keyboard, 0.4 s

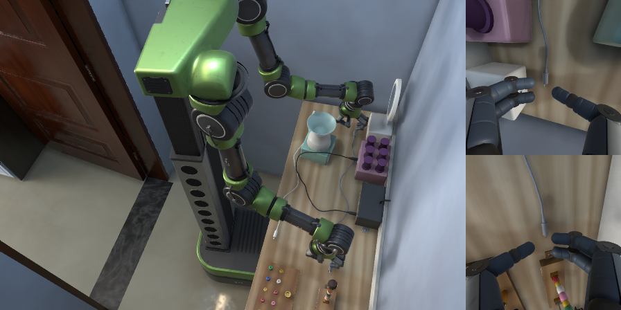R 204 1439 470, 23 97 -8, 91 -24 -33, 23, tips 0 -21 130, 12 19 130, -12 19 131. L 392 1431 1062, 27 96 -6, -89 28 35, 23, tips 0 20 129, 12 -20 131, -12 -19 130. Base. Camera 2318, -8 83 55, 100 10 0

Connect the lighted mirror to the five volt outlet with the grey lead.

L> f3 w4 k1 q1 x1
